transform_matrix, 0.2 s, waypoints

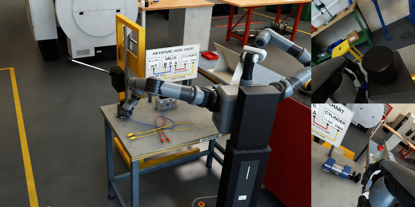R 405 -151 362, -2 4 -100, 100 7 -2, 12, tips 17 26 107, 26 67 109, 6 44 75, -13 40 67. L 357 632 32, 9 1 -100, 64 -77 5, 0, tips 16 -37 106, 25 -54 109, 6 -45 63, -14 -43 57. Base. Camera -1377 714 1070, 87 -14 -48, -14 -99 3
right matrix: -0.066 0.998 -0.018 0.405 0.997 0.067 0.042 -0.151 0.043 -0.015 -0.999 0.362; gripper: 0.012; thumb: 0.017 0.026 0.107; index: 0.026 0.067 0.109; middle: 0.006 0.044 0.075; ring: -0.013 0.040 0.067
left matrix: 0.766 0.636 0.092 0.357 0.638 -0.770 0.013 0.632 0.079 0.049 -0.996 0.032; gripper: 0.000; thumb: 0.016 -0.037 0.106; index: 0.025 -0.054 0.109; middle: 0.006 -0.045 0.063; ring: -0.014 -0.043 0.057
base: 0.000 0.000 0.000

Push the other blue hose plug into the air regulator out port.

right matrix: -0.066 0.998 -0.018 0.405 0.997 0.067 0.043 -0.151 0.044 -0.015 -0.999 0.362; middle: 0.006 0.044 0.074
left matrix: 0.768 0.634 0.093 0.357 0.636 -0.772 0.014 0.633 0.080 0.048 -0.996 0.032; thumb: 0.018 -0.036 0.106; index: 0.025 -0.055 0.107; middle: 0.006 -0.045 0.070; ring: -0.014 -0.041 0.061
